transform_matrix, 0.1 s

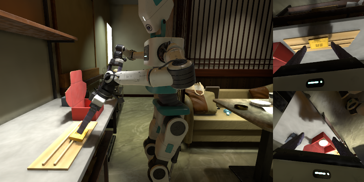R 393 -180 217, 28 20 -94, -59 81 0, 128. L 483 348 72, 53 -4 -85, 6 100 0, 111. Base. Camera 302 1023 373, -9 -97 -21, -100 9 1
right matrix: -0.758 -0.591 0.276 0.393 -0.555 0.807 0.203 -0.180 -0.343 0.001 -0.939 0.217; gripper: 0.128
left matrix: -0.847 0.064 0.528 0.483 0.053 0.998 -0.035 0.348 -0.529 -0.002 -0.848 0.072; gripper: 0.111
base: 0.000 0.000 0.000

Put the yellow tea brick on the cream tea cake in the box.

right matrix: -0.758 -0.591 0.276 0.393 -0.555 0.807 0.202 -0.180 -0.342 0.000 -0.940 0.217
left matrix: -0.846 0.056 0.530 0.483 0.044 0.998 -0.034 0.349 -0.531 -0.006 -0.848 0.071
